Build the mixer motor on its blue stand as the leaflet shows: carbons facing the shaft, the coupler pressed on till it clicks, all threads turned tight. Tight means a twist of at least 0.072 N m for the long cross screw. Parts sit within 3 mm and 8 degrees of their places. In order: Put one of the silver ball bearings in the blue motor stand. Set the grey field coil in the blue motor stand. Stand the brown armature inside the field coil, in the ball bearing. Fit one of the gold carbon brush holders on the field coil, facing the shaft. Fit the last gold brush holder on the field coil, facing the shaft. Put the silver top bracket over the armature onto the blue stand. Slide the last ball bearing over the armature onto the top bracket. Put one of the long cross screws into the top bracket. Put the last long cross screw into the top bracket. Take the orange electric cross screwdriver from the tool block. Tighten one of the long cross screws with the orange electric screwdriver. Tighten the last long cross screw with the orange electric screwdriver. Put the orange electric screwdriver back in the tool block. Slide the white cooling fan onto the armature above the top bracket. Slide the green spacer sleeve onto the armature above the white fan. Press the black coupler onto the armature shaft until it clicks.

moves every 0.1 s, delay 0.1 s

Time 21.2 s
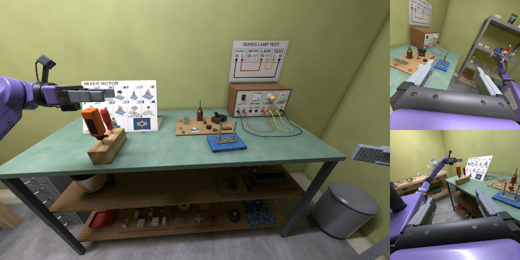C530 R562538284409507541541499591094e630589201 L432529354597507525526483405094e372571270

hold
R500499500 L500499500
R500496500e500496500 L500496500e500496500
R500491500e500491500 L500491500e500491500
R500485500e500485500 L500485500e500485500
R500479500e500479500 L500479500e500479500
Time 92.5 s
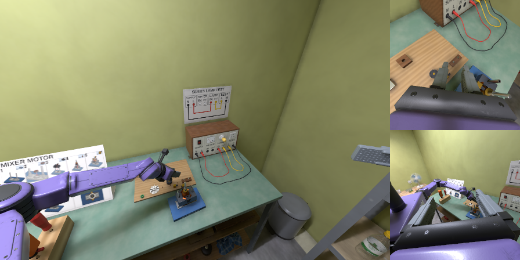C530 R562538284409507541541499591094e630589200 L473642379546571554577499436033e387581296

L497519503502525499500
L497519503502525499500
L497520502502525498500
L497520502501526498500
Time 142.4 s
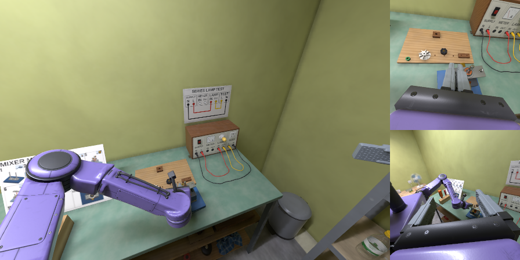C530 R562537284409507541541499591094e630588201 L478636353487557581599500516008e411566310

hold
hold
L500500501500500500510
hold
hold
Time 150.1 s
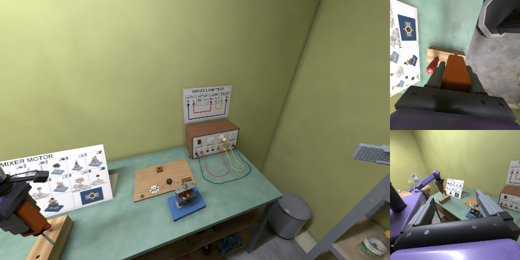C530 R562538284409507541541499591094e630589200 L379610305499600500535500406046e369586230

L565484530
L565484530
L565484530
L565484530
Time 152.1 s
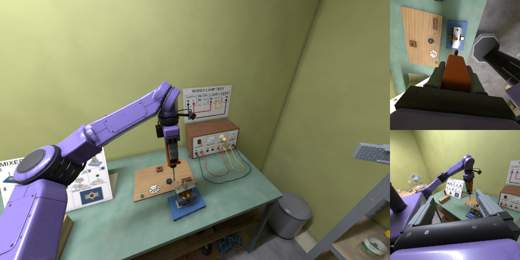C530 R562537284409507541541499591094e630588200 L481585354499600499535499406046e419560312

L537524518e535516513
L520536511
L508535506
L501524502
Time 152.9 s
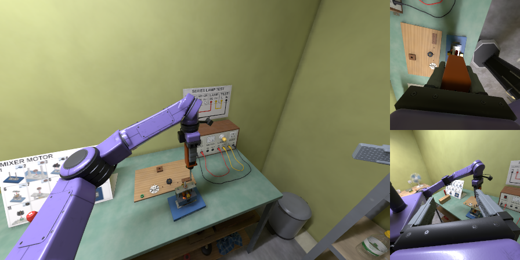C530 R562537284409507541541499591094e630588200 L493597360500600500535500406046e427568316

hold
hold
hold
L499499499
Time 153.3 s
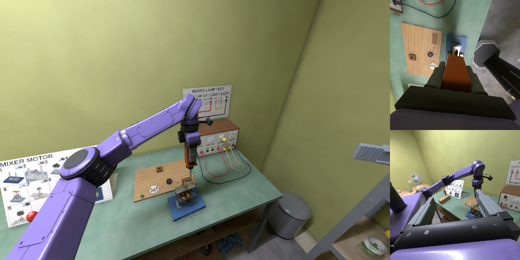C530 R562537284409507541541499591094e630588200 L493597360500600500535500406046e427568316

hold
L499499499
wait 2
L501499499
L503500498
L505501497
L506502497
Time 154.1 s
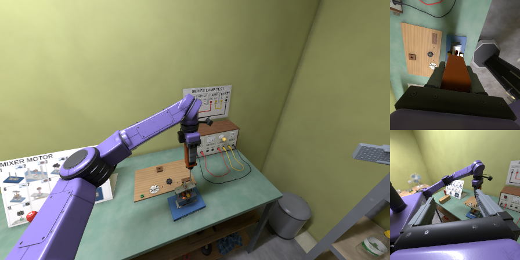C530 R562537284409507541541499591094e630588200 L494597360500600500535500406046e427569316

L504503497
L502505498
L501506499
L500506500
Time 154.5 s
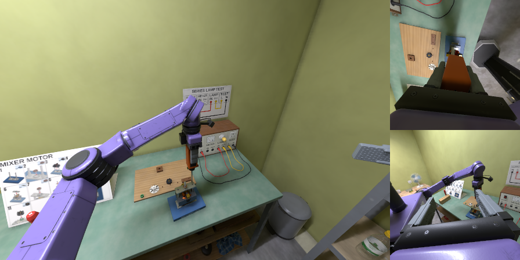C530 R562537284409507541541499591094e630588200 L495598359500600500535500406046e428570316

L500506500
L500505500
hold
L500499500
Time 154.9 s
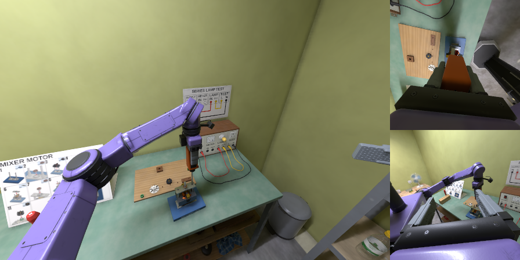C530 R562537284409507541541499591094e630588200 L495600359500600500535500406046e427571316

L499499500
hold
hold
hold
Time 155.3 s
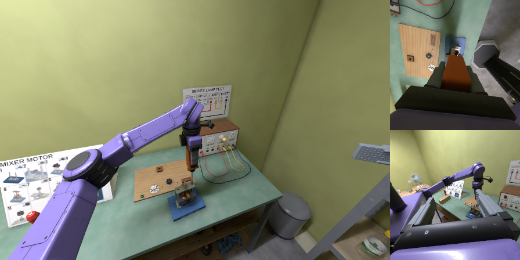C530 R562537284409507541541499591094e630588200 L495600359500600500535500406046e427570316

hold
hold
L499502499
L499505499
L499508499
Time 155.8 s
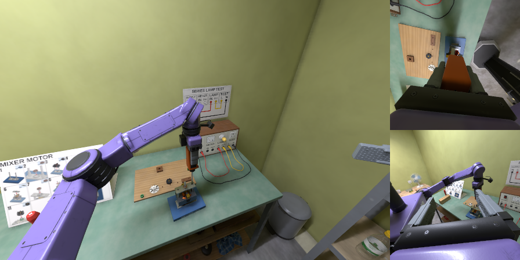C530 R562537284409507541541499591094e630588200 L495600359500600500535500406046e427571316

L499509499
hold
hold
hold
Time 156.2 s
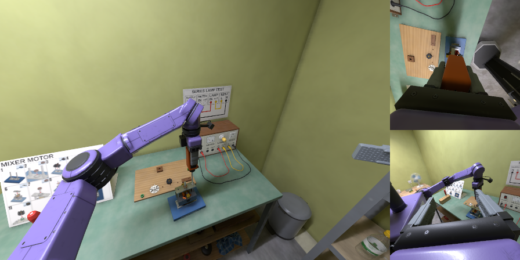C530 R562537284409507541541499591094e630588201 L495600359501600502535501406046e427571317

hold
L499508501
hold
hold
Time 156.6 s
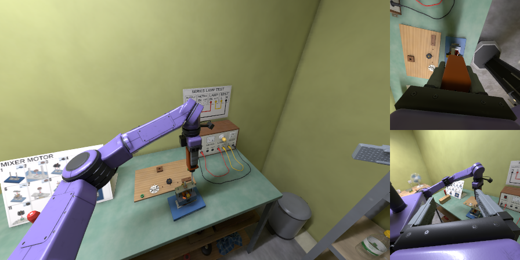C530 R562537284409507541541499591094e630588201 L495600359501600501535501406046e427571317

hold
L500508501
hold
hold
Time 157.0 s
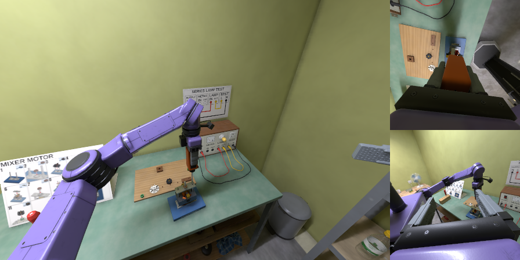C530 R562537284409507541541499591094e630588201 L495600359500600501535501406046e427571317

L499508500
hold
hold
L499508501
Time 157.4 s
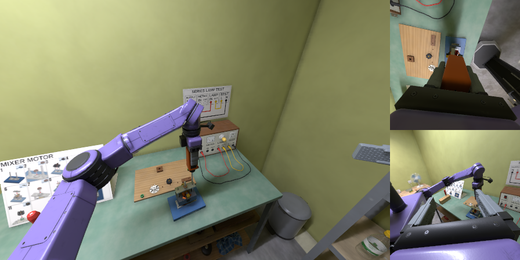C530 R562537284409507541541499591094e630588201 L495600359500600501535501406046e427571317

hold
hold
hold
L499508500
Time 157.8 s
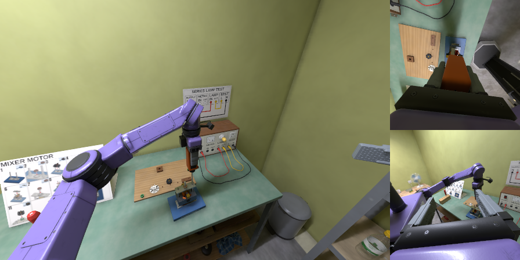C530 R562537284409507541541499591094e630588201 L495601359500600501535501406046e427571317

hold
L499508500
hold
L500508501
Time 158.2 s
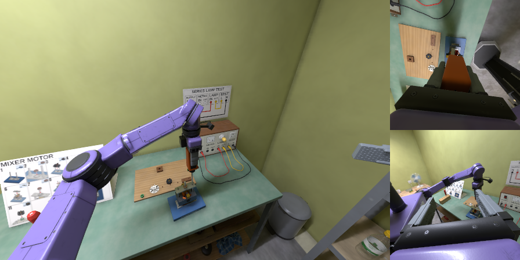C530 R562537284409507541541499591094e630588201 L495601359501600501535501406046e427571317

hold
L499509501
hold
L499507500
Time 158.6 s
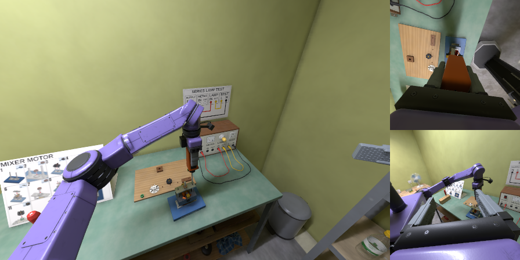C530 R562537284409507541541499591094e630588201 L495601359500600501535501406046e427572317

L499508500
hold
hold
hold
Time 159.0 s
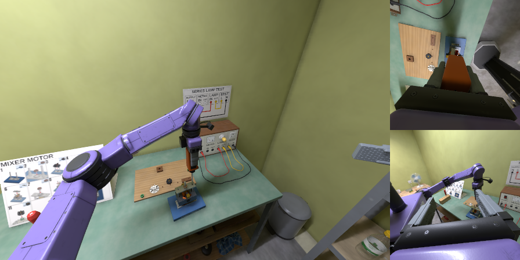C530 R562537284409507541541499591094e630588201 L495601359501600501536501407046e427572317

L500509501
hold
hold
L500506500499501501500
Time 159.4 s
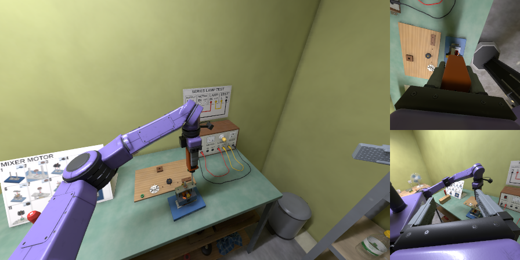C530 R562537284409507541541499591094e630588201 L495601359501600501537501407046e427572317

L499501500500499500500
L499492500500498500500
L498481499
L493464497
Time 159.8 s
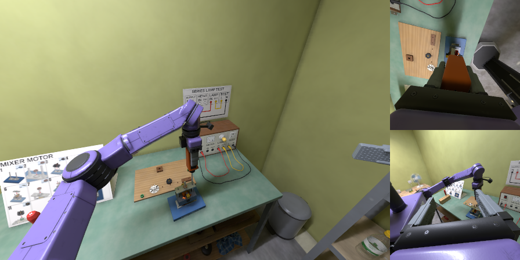C530 R562537284409507541541499591094e630588200 L495601359501600501538500407046e426571316

L486453492
L471470485500500500500
L458495480499500501500
L457516482
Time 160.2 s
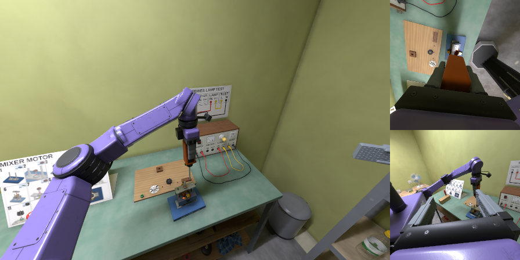C530 R562537284409507541541499591094e629588201 L489590356501600501538501408046e420565314

L464524486
L479518492
hold
L499503497
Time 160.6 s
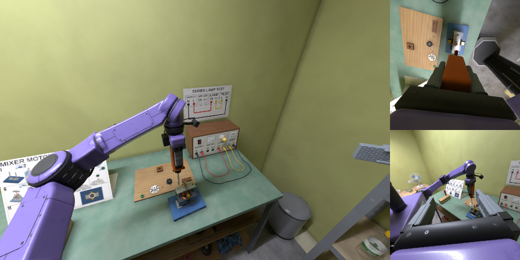C530 R562537284409507540541499591094e631588200 L479596352500600500538500408046e412569311

hold
hold
hold
hold
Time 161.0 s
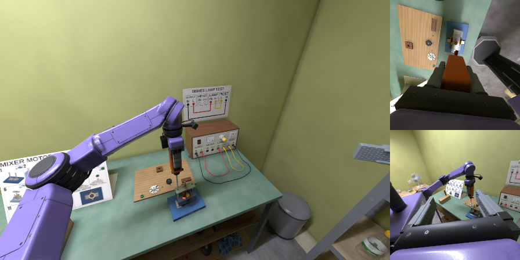C530 R562537284409507541541499591094e630588200 L479597352500600500538500408046e411569311

hold
L501500499
L501502500
L500505500
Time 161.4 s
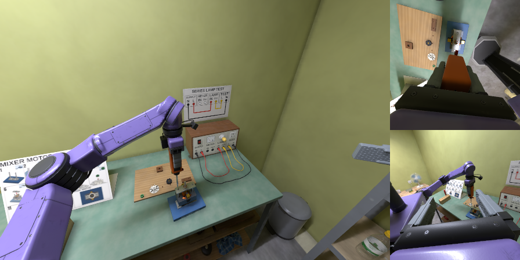C530 R562537284409507541541499591094e630588200 L479597352500600500538500408046e411570311

L500506500
L500507500
L500506499
L500506499
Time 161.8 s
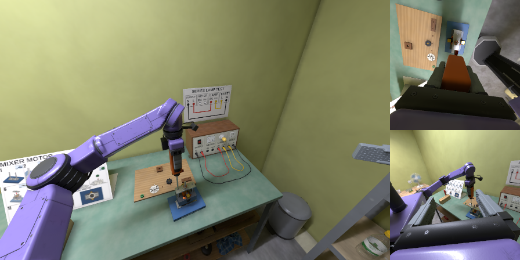C530 R562537284409507541541499591094e630588200 L479599352500600500538500408046e411571311

L500505499
hold
L500499500
hold
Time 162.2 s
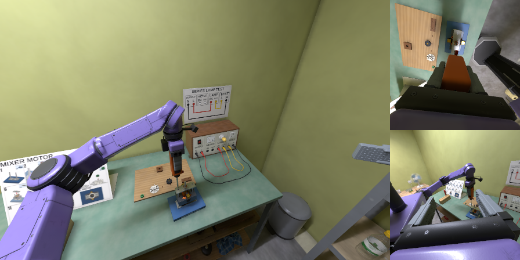C530 R562537284409507541541499591094e630588201 L479600352500600501538501408046e410571311

hold
hold
hold
hold
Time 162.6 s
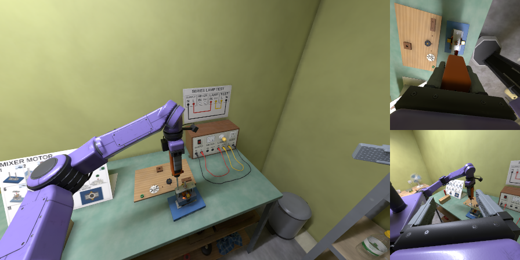C530 R562537284409507541541499591094e630588200 L479600352500600500538500408046e411571311

L500500500
L500503500
L500506500
L500508500
L500509500
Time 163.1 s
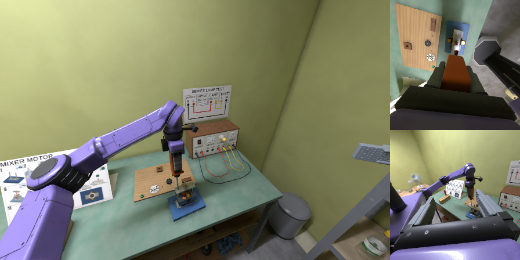C530 R562537284409507541541499591094e630588201 L479600352500600500538501408046e410571312

L500508501
hold
hold
hold
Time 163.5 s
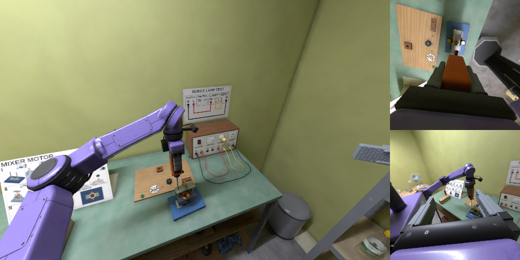C530 R562537284409507541541499591094e630588201 L479600352500600501538501408046e410572312

hold
hold
hold
hold
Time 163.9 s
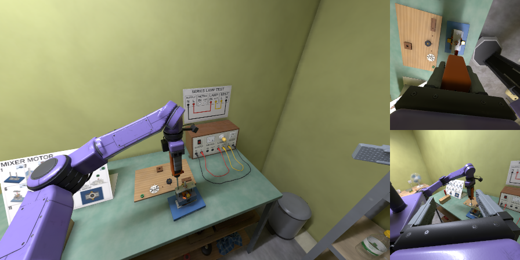C530 R562537284409507541541499591094e630588201 L479600352500600501538501408046e410572312

L500508501
hold
hold
hold
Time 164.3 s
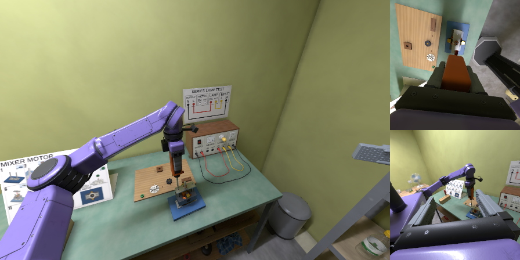C530 R562537284409507541541499591094e630588201 L479600352499600501538501408046e410572312

hold
hold
hold
L499508501
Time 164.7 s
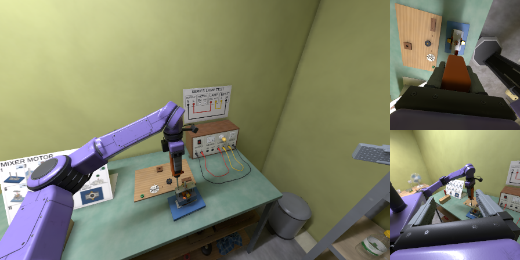C530 R562537284409507541541499591094e630588201 L479601352500600501538501408046e410572312

hold
hold
L500507501
hold
